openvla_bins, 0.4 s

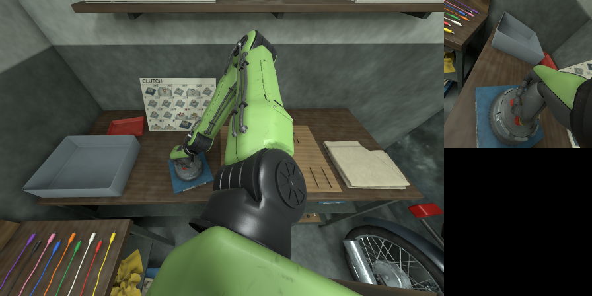R -175 80 666, 0 62 78, -95 -25 20, 0, tips 20 36 106, 20 54 108, 7 45 70, -10 41 63. Base. Head -66 52. Camera 670, 0 -62 -79

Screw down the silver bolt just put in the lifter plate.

128 128 128 128 128 128 12 125 121 130 129 136 130 128 128 128 128 128 128 128 128 128 128 128
